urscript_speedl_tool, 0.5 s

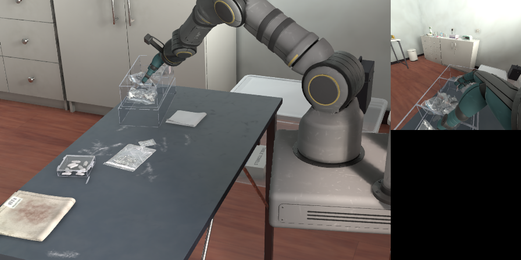R -156 641 1660, -66 74 14, 21 0 98, 75, tips 9 -7 104, 18 80 105, 4 81 105. Base. Camera 754, -1 45 90, 100 3 0

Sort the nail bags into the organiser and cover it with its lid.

speedl(in_tool([-0.152, -0.013, -0.144, -0.04, 0.00, 0.04]), a=5)
rq_move(67)
set_thumb([0.004, 0.000, 0.000])
set_index([0.000, 0.000, 0.000])
set_middle([0.000, 0.000, 0.000])
set_base([0.000, 0.000, 0.000])
